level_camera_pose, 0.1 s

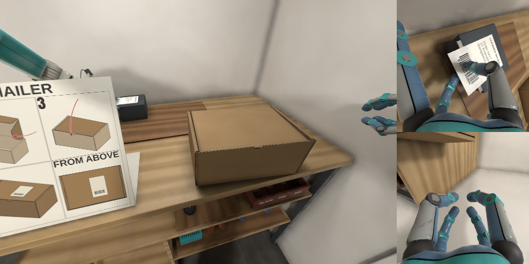R 388 156 284, -12 49 86, 65 -62 44, 23, tips 0 -18 123, 18 0 123, 0 18 123, -18 0 124. L -376 270 595, 54 69 48, 51 -72 46, 20, tips 0 17 123, 96 0 109, 0 -17 123, -96 0 109. Base. Head 24 36. Camera 1153, 0 59 81, 100 0 0
R597539321488549586565438544023t500500500i500500500m500500500r500500500 L406567399554569548551428546020t500500500i500500500m500500500r500500500 B500500500 E500500

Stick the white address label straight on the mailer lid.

L406567399554569548551428546013t500496500m500505500r500500499
